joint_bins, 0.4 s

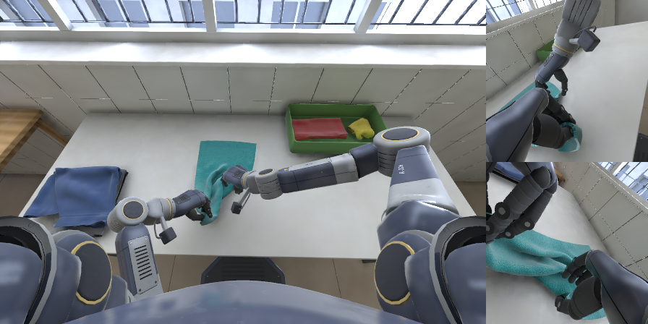R joints 26 69 -123 103 14 -39 70, 384 42 853, 7 8 -99, 64 76 11, 33, tips 15 23 125, 21 71 126, 4 71 126, -13 72 122, -27 73 109. L joints 26 -25 -3 127 45 -93 -50, 266 116 898, -14 -32 -94, -78 62 -9, 0, tips 16 -37 125, 21 -50 125, 2 -48 126, -13 -47 122, -27 -49 109. Torso joints 641. Base. Head 0 58. Camera 101 0 1488, 53 0 -85, 0 -100 0

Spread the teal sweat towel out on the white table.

127 117 126 116 120 133 127 89 128 128 128 128 128 128 128 128 128 128 128 128 128 128 128 128 128 128 128 128 128 128 0 128 128 128 128 128 128 128 128 128 128 128 128 128 128 128 128 128 128 128 128 128
